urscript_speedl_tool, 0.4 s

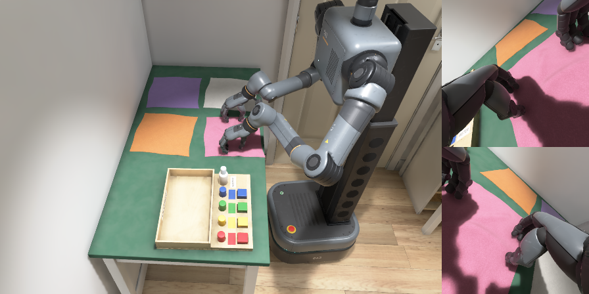R 58 1029 1169, 0 100 -1, -100 0 5, 40, tips 17 18 123, 26 75 124, 6 74 125, -15 76 121. L 54 1029 997, 0 100 0, 100 0 -4, 41, tips 17 -18 124, 26 -75 125, 6 -75 124, -15 -75 121. Base. Camera 1051, 0 72 69, 100 0 0

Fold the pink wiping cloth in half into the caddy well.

speedl(in_tool([0.000, -0.003, 0.010, 0.00, 0.00, 0.00]), a=5) # right
rq_move(149) # right
set_thumb([0.000, 0.000, 0.000]) # right
set_index([0.000, 0.000, 0.000]) # right
set_middle([0.000, 0.000, 0.000]) # right
set_ring([0.000, 0.000, 0.000]) # right
speedl(in_tool([0.000, 0.010, 0.011, 0.00, 0.00, 0.00]), a=5) # left
rq_move(145) # left
set_thumb([0.000, 0.000, 0.000]) # left
set_index([0.000, 0.000, 0.000]) # left
set_middle([0.000, 0.000, 0.000]) # left
set_ring([0.000, 0.000, 0.000]) # left
set_base([0.000, 0.000, 0.000])
